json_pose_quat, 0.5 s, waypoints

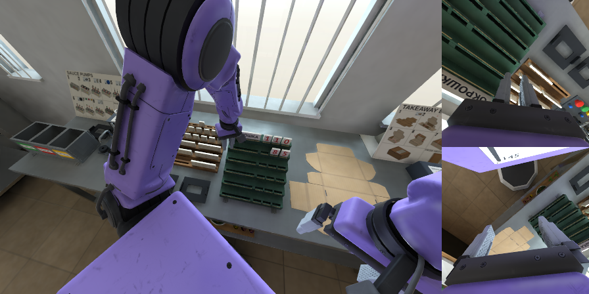R 258 -75 381, 0 0 -100, 0 100 0, 94. L 424 310 196, 0 0 -100, -86 50 0, 22. Base. Head 43 51. Camera 105 52 694, 46 43 -78, 68 -73 0
{"right": {"position": [0.258, -0.075, 0.381], "rotation": [0.001, 0.000, -1.000, -0.001], "gripper": 0.094}, "left": {"position": [0.424, 0.310, 0.196], "rotation": [0.001, 0.499, -0.867, 0.001], "gripper": 0.022}, "base": [0.000, 0.000, 0.000], "head": [0.753, 0.892]}

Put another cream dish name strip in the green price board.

{"left": {"position": [0.404, 0.404, 0.154], "rotation": [0.000, 0.827, -0.562, -0.001]}}
